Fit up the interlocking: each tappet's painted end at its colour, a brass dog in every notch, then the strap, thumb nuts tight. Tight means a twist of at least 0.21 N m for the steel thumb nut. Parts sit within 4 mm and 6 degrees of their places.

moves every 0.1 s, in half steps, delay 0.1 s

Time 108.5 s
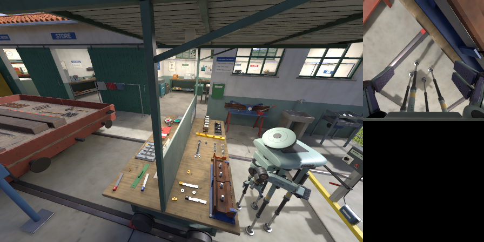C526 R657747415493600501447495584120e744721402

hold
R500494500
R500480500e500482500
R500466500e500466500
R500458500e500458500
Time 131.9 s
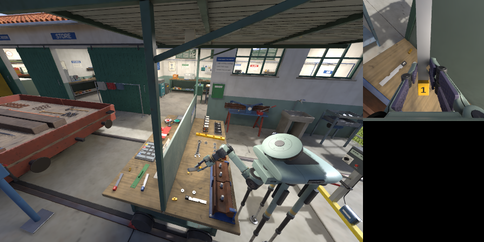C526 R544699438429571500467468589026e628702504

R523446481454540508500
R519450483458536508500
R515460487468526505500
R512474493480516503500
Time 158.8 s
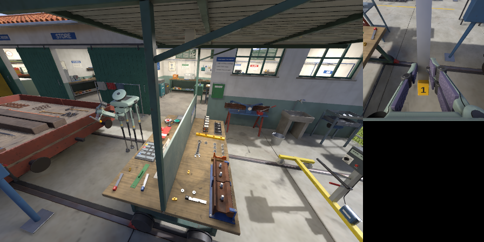C526 R208688632492567426401500511026e152697718

B558493521
B556493521
B555493521
B553493520
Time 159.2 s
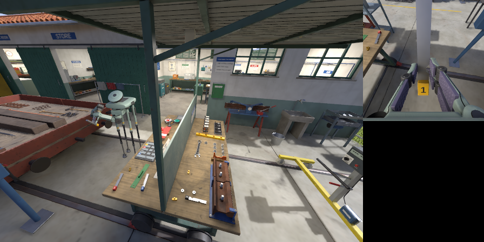C526 R214687607497567425400500505026e153697689

B550494518
B547494517
B543494516
B540495515
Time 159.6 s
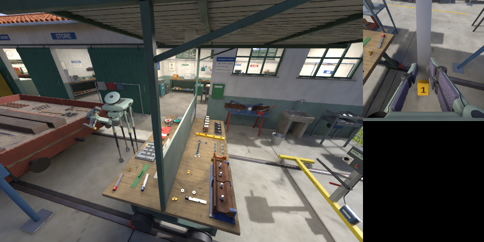C526 R221688585501567425400500499026e155697664

B538495514
B536495513
B532496512
B528496511
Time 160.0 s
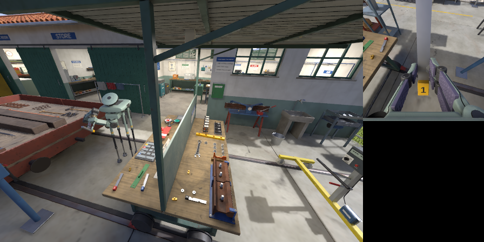C526 R226688568504567426400500495026e157697646

B525497510
B522497508
B519497507
B516498506
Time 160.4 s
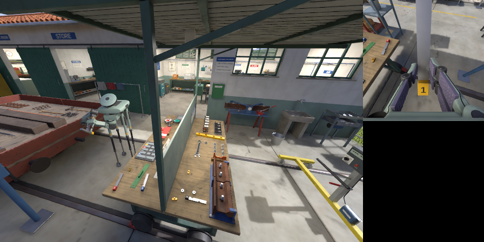C526 R231688558506567426400500492026e159697634

B512498505
B509499503
B506499502
hold
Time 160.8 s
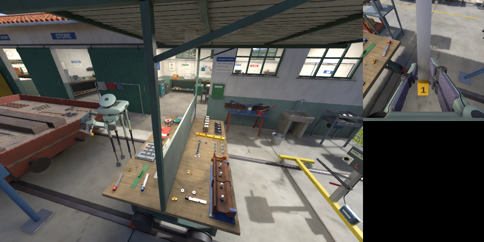C526 R233688554507567426400500491026e160697629

hold
hold
hold
hold
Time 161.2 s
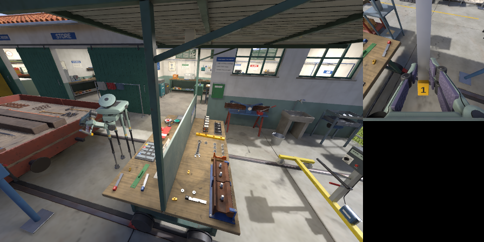C526 R233687553507567426400500491026e160697629

hold
B502498505
B507496513
B513493523
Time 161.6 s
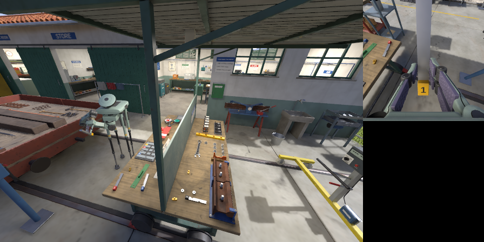C526 R235687553508566426401500489026e161697627

B517490531
B522487540
B526484548
B530483555
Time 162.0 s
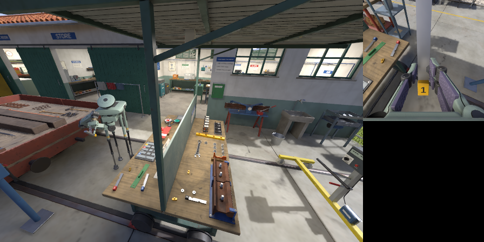C526 R252687546517567427403500478026e170697612

B534481563
B537479568
B539478572
B541478574
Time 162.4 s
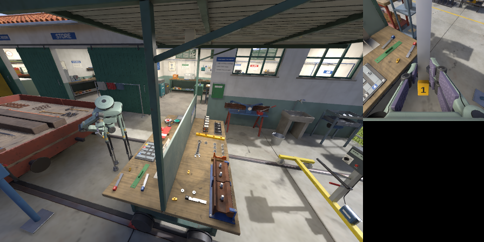C526 R283688540531567432409500459026e189697588

B543477578
B543477578
B543477577
B542477576
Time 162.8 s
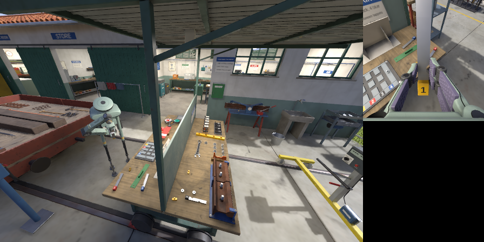C526 R320687541546567442422500438026e218697565

B540478573
B539479571
B536480566
B533481561
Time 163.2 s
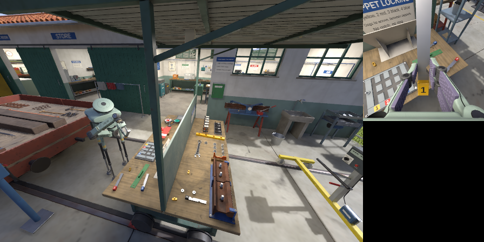C526 R353688550558567453437500423026e247697551

B529483553
B525486546
B520488538
B516490530
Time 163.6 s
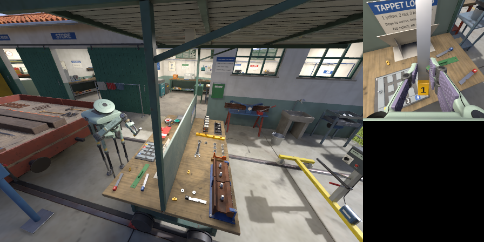C526 R373688560564567462449500414026e268697546

B511493520
B506497511
hold
hold
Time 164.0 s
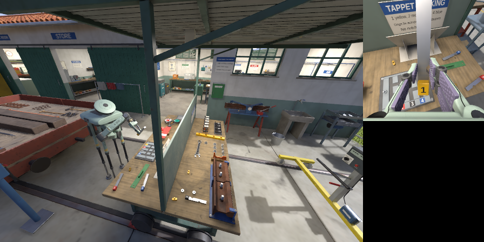C526 R379688563566567464452500412026e275697545

hold
hold
hold
hold
R501510512500498504500
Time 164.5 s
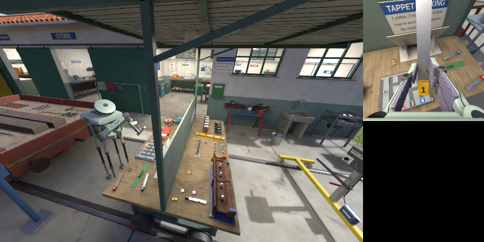C526 R378688563566567464452500412026e274697545

R505528526502498508500
R514552543505496516500
R519570557505494522500
R521584567507494526500
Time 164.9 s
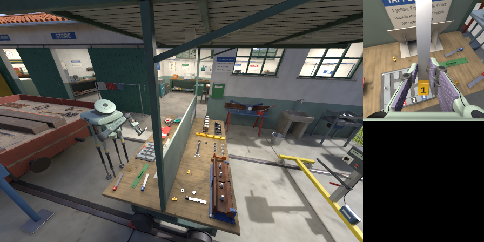C526 R380696569559574468454498411026e280697546

R521588573509492528500
R521588573509490528500
R521590573509490528500e573516515
R521588573509492528500
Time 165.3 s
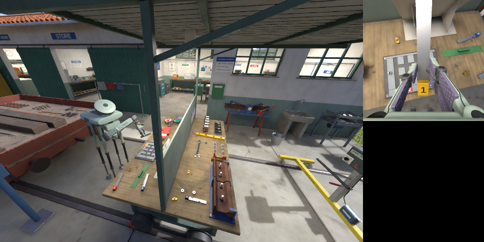C526 R385717585543587476461495408026e295698549

R522590575511492528500
R521586571511490526500
R519586571511490526500
R519582565511492524500
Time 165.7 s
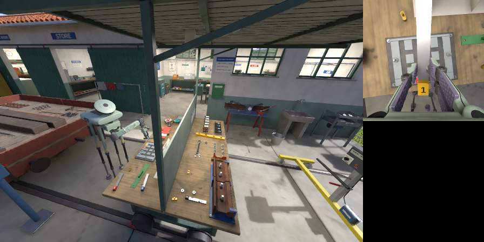C526 R390737601524596486468495405026e311704554

R519578561511492522500
R515572553509492518500
R512564545509494514500e547544518
R512560537509496512500e539544514
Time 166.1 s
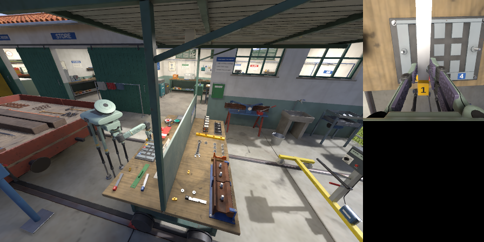C526 R394755613508600495474497403026e323713559

R509554530506496510500
R505544520502496506500
R503532512502498502500
R500516504
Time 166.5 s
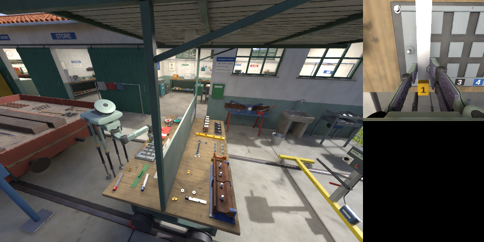C526 R396767619501600499477499403026e328719561

hold
R500494500
hold
hold
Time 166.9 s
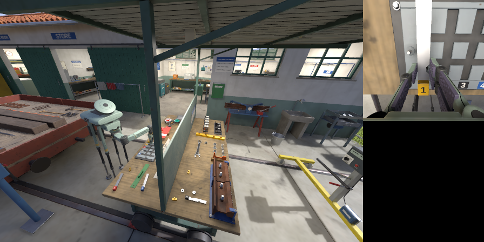C526 R396769619501600500477500403026e328720561

hold
R496506498500500500500
R494518498
R496522500498500500500
R498518500
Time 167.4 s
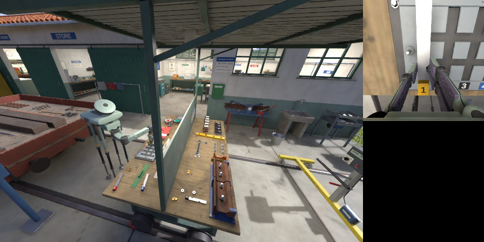C526 R395772619500600499477499403026e328721560

R498516500500500500500
R498514500
R500506500
hold
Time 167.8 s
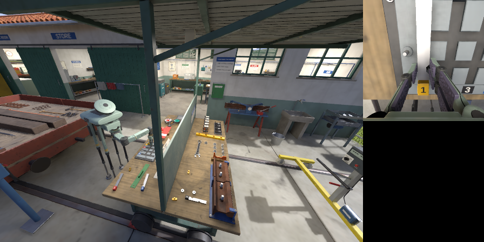C526 R395776619499600499477499403026e328723560

hold
hold
R500498500
R500502500
R500504500
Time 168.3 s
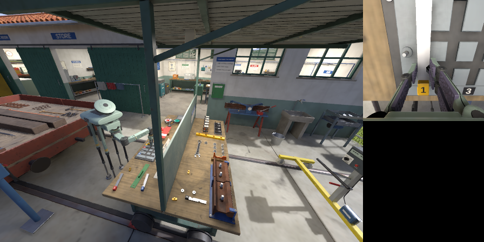C526 R395777619499600499477499403026e328724560

R500504500
R500504502
R500504500
R500506500
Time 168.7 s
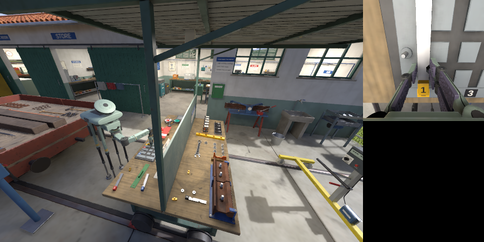C526 R395779619500600499477499403026e329724559

R500506500
hold
hold
R500502500500500500510
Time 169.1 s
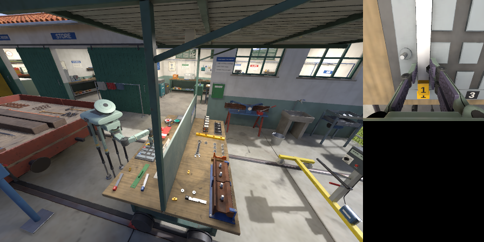C526 R396780619499600499477499403026e329725559

R500502500500500500509
hold
hold
hold
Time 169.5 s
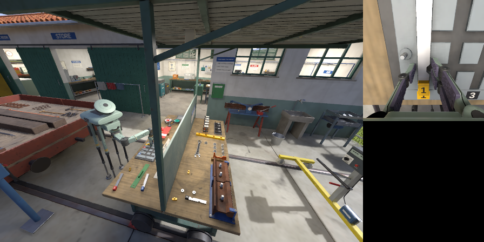C526 R396780619500600499477499403035e329725559

hold
R498480500
R500456500
R508430502500492498500
R518414503500480498500
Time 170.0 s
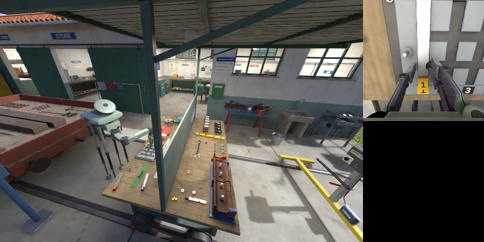C526 R396771619500600499479499402035e329721560

R532416505500462496500
R544420508500446494527
R553430510498438492500
R555440511498436492500
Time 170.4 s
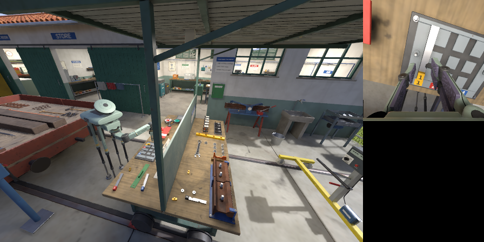C526 R405754621504600500516499401039e333714567

R555444511496436492500
R555448509496436492500
R555448509494436492500
R553448510494440490500
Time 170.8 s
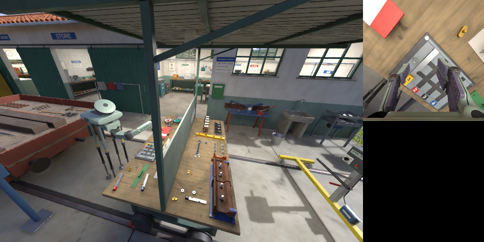C526 R417742623509600500560495420062e339710577

R549450510494442490500
R542458506494450492500
R532470505494462494500
R520482503496476496500
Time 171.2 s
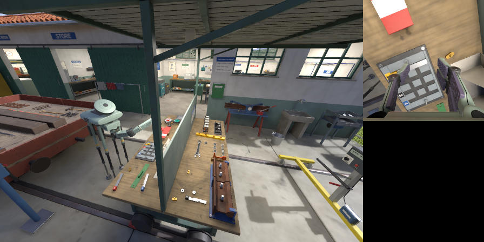C526 R426733625514599500584489448062e343706587

R510490502
hold
hold
hold
hold
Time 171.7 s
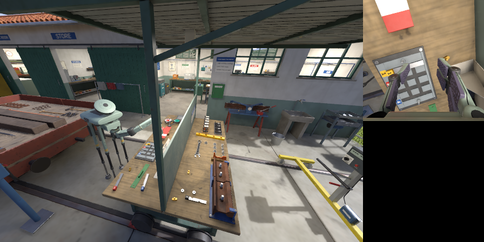C526 R427732625515599500587487452062e343706589

B501499498
B505496492
B510491484
B516486475
B522481467
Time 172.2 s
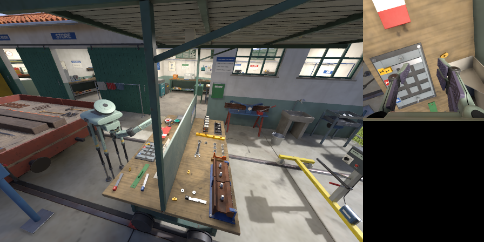C526 R428732614515599500585487449062e342706578

B527476459
B531472452
B534468445
B537465440
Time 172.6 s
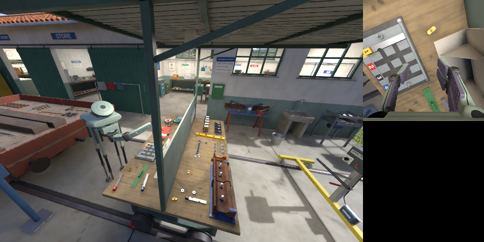C526 R426732571514599498577487438062e336706544

B541461433
B543459430
B545457427
B548454422
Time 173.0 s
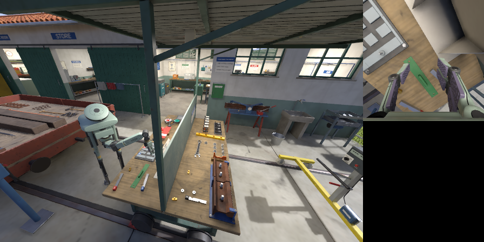C526 R412732507514599495563487423062e317706497

B549453420
B548453421
B548454422
B548454422
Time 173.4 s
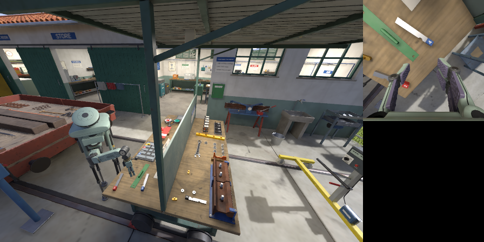C526 R379732436512599492543488411062e284706449

B546455424
B544457428
B542460431
B540463436
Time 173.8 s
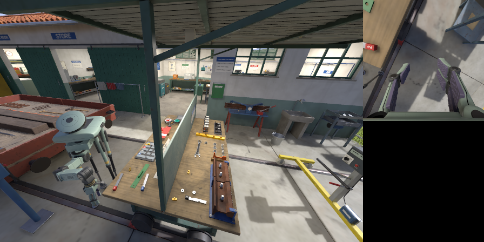C526 R333732379510599490522488403062e245706413

B536467443
B532471449
B528474455
B524478462
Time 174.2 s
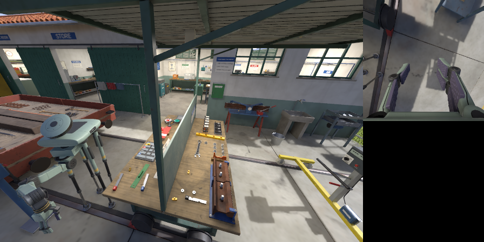C526 R291732343508599488505488401062e212706393

B519483471
B513489480
B507494488
B503498496
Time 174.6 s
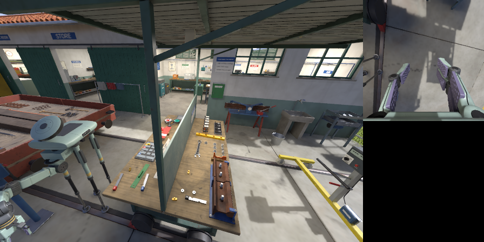C526 R269732328508599487497488401062e197706386

B503500502
B507500507
B512499510
B517497514
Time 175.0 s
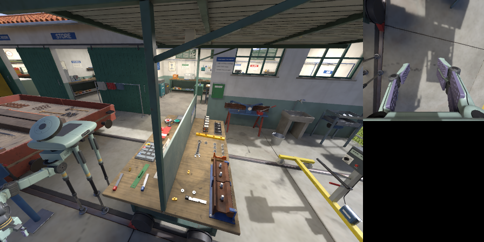C526 R271731327507599487498487401062e199706383

B521497518
B525497522
B529497525
B534496529
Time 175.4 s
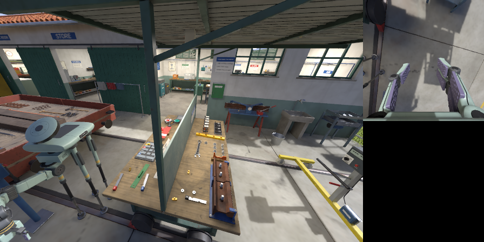C526 R281732322508599488504487401062e207706373

B538496532
B542496536
B544496539
B548495542
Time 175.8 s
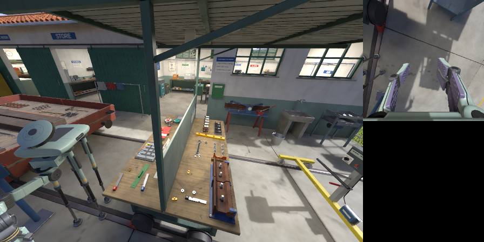C526 R299732315509599489514487402062e221706358

B552495545
B555495547
B557495549
B560495552
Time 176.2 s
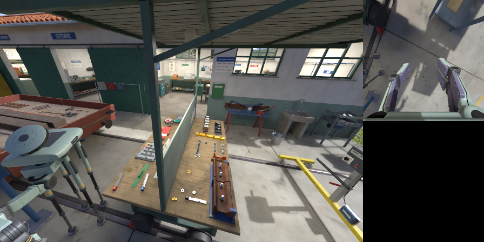C526 R326732308511599490527487405062e243706339

B564495555
B566495557
B568494559
B570494561
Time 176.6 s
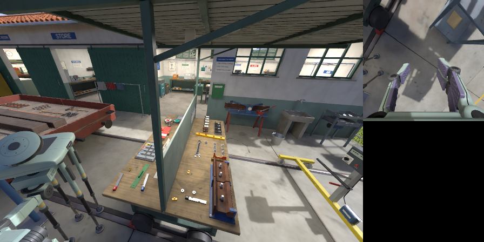C526 R358732305512599492543487411062e272706322

B572495562
B571495561
B574495564
B575494565
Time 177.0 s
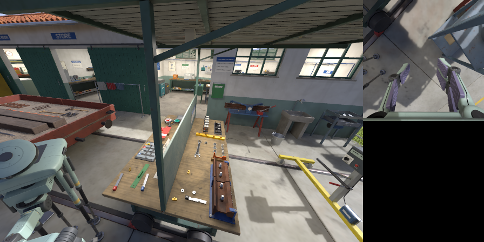C526 R395732309513599494559487420062e308706309

B575494566
B573495564
B574495564
B574494564
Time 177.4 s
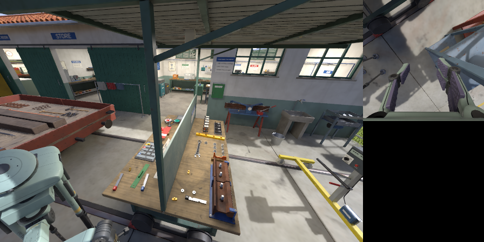C526 R432731320514599497574487434062e347706302

B572494562
B571495561
B570495561
B571494562
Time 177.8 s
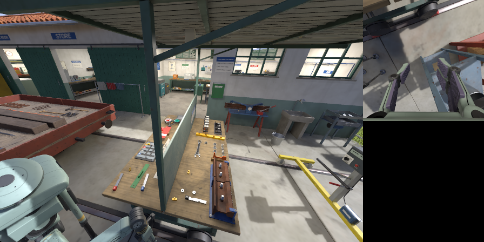C526 R465731337515599500585487449062e385706304

B568494559
B566495557
B564495555
B562495553
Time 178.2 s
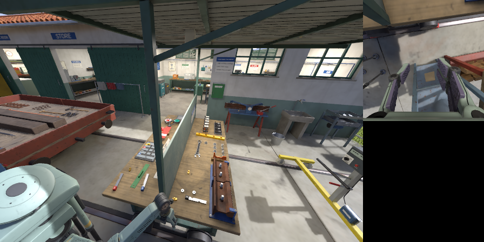C526 R493732358514599503593487465062e419706311

B559495551
B555495548
B553495547
B549495543
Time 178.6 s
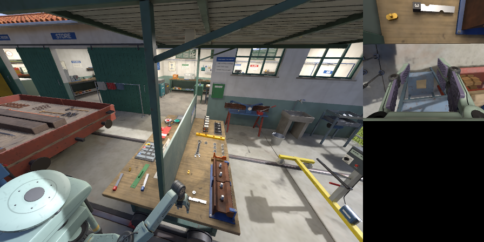C526 R513732381514599505597488480062e446706322

B547495540
B543496537
B539496534
B535496531
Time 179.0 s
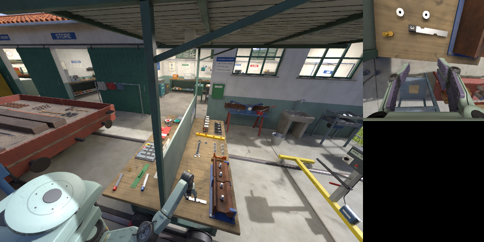C526 R526732400513599506599487492062e467706333

B530497526
B527497523
B522497519
B518498516
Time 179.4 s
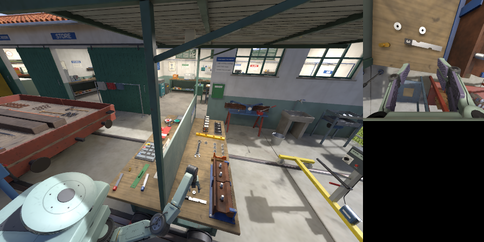C526 R534732413513599507599488499062e478706341

B514499512
B509499508
B504499504
hold
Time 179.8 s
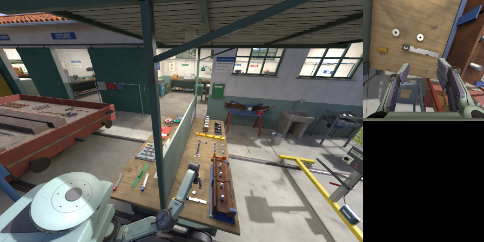C526 R536732419512599508599488503062e482706345

hold
hold
R500502500500498500500
R500510500498490500500
